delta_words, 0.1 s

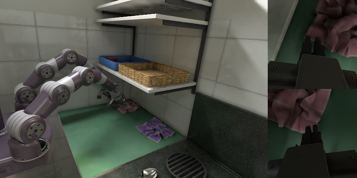R -51 522 1088, 29 83 48, 87 -1 -49, 5. L -142 524 1205, 36 86 37, 72 0 -70, 10. Base. Camera 1415, 2 33 95, 100 -6 0

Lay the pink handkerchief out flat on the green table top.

R right 8 down 18 away 21 tipnear 2 tipleft 1 close 5 L right 19 down 17 away 20 tipaway 1 tipright 1 close 10 B500500500
